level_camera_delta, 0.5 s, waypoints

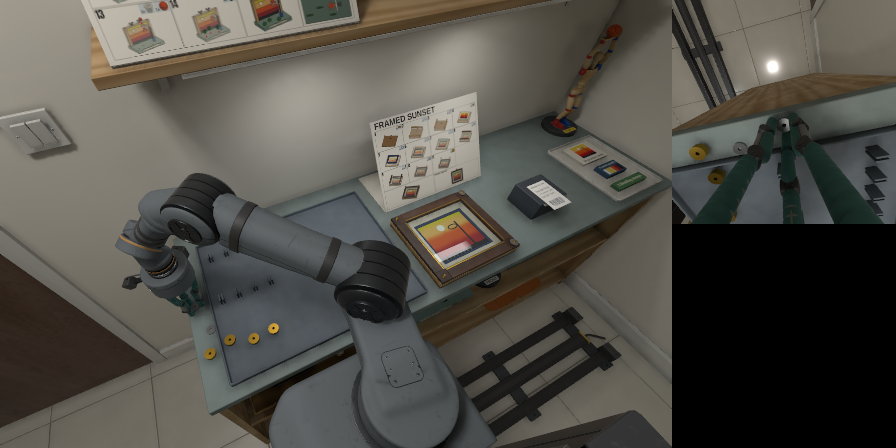R -385 811 385, 0 100 0, -82 0 57, 22. Base. Head -26 50. Camera 824, 0 77 64, 100 0 0

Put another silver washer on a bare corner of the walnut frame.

R513444506500498500491 B500500500 E500500
